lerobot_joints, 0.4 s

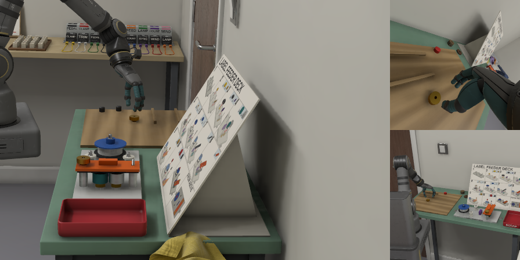R joints -16 14 -7 118 -44 56 115, 439 -42 61, 0 0 -100, 20 -98 0, 42, tips 12 12 104, 20 67 105, 5 67 105. Torso joints 511. Base. Camera -42 -1750 541, 35 89 -29, 93 -35 5
{"j1.pos": -16.5, "j2.pos": 13.7, "j3.pos": -7.3, "j4.pos": 117.7, "j5.pos": -44.1, "j6.pos": 56.2, "j7.pos": 115.4, "grip.pos": 52, "thumb_x.pos": 12.5, "thumb_y.pos": 12.1, "thumb_z.pos": 104.2, "index_x.pos": 19.8, "index_y.pos": 66.5, "index_z.pos": 105.4, "middle_x.pos": 4.9, "middle_y.pos": 66.7, "middle_z.pos": 105.5, "t1.pos": 511.4, "forward.pos": 0.0, "left.pos": 0.0, "turn_left.pos": 0.0}

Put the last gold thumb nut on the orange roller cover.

{"j1.pos": -17.7, "j2.pos": 17.3, "j3.pos": -6.3, "j4.pos": 117.0, "j5.pos": -45.5, "j6.pos": 53.3, "j7.pos": 117.0, "grip.pos": 52, "thumb_x.pos": 12.4, "thumb_y.pos": 12.4, "thumb_z.pos": 104.1, "index_x.pos": 19.7, "index_y.pos": 66.4, "index_z.pos": 105.4, "middle_x.pos": 4.3, "middle_y.pos": 66.0, "middle_z.pos": 105.4, "t1.pos": 511.4, "forward.pos": 0.0, "left.pos": -0.1, "turn_left.pos": 0.0}
